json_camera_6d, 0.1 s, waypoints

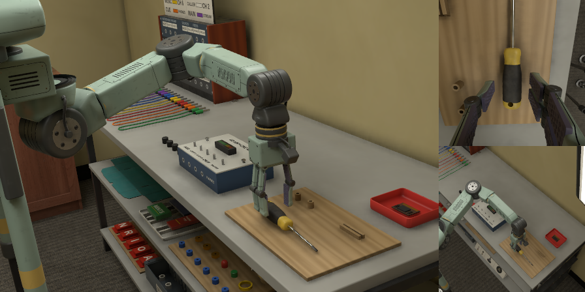R 116 117 1179, 8 94 34, -91 21 -37, 52. Base. Camera 576, -8 -94 -34
{"arm": {"position": [0.116, 0.117, 1.179], "rotation": [0.416, 0.280, -0.865, -0.906, 0.209, -0.368], "gripper": 0.052}, "base": [0.000, 0.000, 0.000]}

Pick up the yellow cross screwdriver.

{"arm": {"position": [0.118, 0.135, 1.186], "rotation": [0.411, 0.282, -0.867, -0.908, 0.208, -0.363], "gripper": 0.052}, "base": [0.000, 0.000, 0.000]}
